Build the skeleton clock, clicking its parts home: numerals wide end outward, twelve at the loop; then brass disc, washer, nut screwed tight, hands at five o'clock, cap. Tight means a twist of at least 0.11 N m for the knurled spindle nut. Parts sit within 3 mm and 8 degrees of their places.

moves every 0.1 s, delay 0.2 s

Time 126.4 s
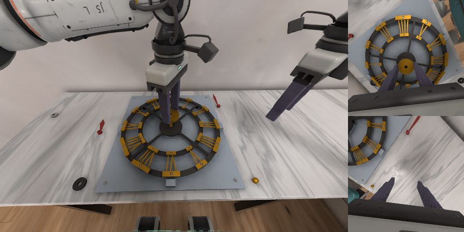C546 R579563314500600500586500552077e626521261 L496569317500600500459500409051e424510296 E500546

hold
L499499500
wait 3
L500501500
hold
L500503500
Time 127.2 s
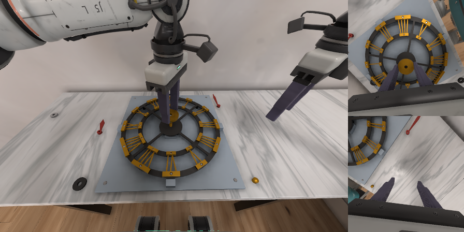C546 R579563314500600500586500552077e626521261 L496569317500600500459500409051e424510296 E500546

L500505500
L500510500
L500514500
L500516499
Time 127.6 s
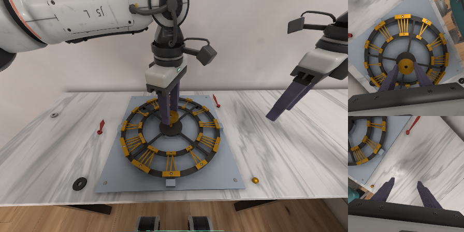C546 R579563314500600500586500552077e626521261 L496572317500600500459500409051e424511297 E500546

L500517499
L500516500
L500514500
L500510500
